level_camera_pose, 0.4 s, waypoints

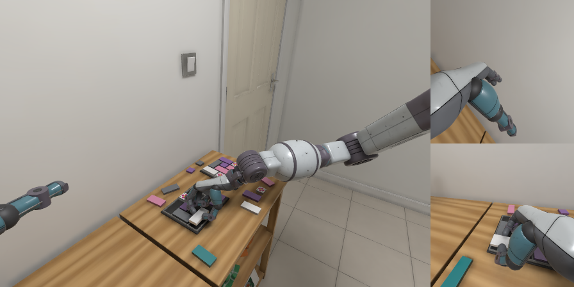R -49 562 540, -31 83 -46, -83 0 56, 14, tips 24 34 134, 26 80 136, 9 56 79. L -299 212 239, -5 9 99, 100 -8 6, 119, tips 21 13 152, 30 -130 154, 6 -130 154. Camera 596, 1 46 89, 100 -2 0
R488641385469583454417500556014t500500500i500500500m500500500 L425553310495509599600492506119t500500500i500500500m500500500

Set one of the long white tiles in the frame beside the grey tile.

R488644385469583454417500556000t501504497i501493497m500499501
